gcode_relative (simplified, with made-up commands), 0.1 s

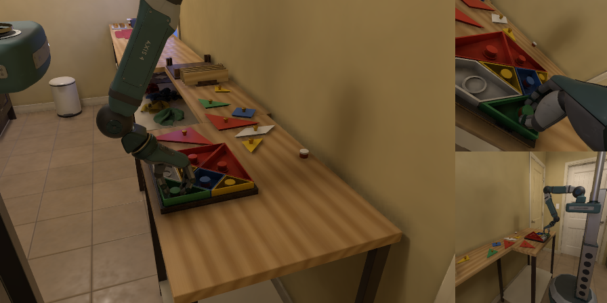R 378 -19 37, 0 0 -100, 99 -11 0, 21, tips 15 26 124, 21 62 126, 4 63 126. Base. Camera 266 -731 532, 29 83 -48, 94 -34 -1

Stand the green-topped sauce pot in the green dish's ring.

G91 G1 X0.0 Y0.0 Z0.0 A0.0 B0.0 C0.0 S6.8
M100 (thumb) -1.0 -3.0 1.0
M100 (index) 0.0 2.0 1.0
M100 (middle) -0.2 1.4 1.3
